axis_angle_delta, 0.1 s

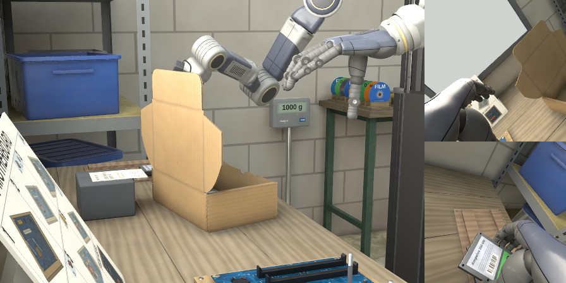R 536 -283 937, 8 4 -100, 55 -83 1, 65, tips 15 6 124, 21 86 125, 4 86 125, -13 86 122, -27 83 109. L 518 291 1083, 37 -21 -91, -78 45 -42, 96, tips 15 12 123, 21 -106 124, 4 -106 125, -13 -107 122, -28 -104 102. Base. Camera 1116 977 1186, -49 -85 -19, -87 50 -1

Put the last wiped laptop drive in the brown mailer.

right position: 0.3 3.3 -0.1; rotation: 0.00 0.01 1.00 9.5; gripper: 5.0; thumb: 0.0 2.1 -0.2; index: 0.0 -1.3 -0.1; middle: 0.0 -0.6 -0.1; ring: 0.0 -0.3 0.0; little: 0.0 0.0 0.0
left position: 0.0 0.0 0.0
base: 0.0 0.0 0.0
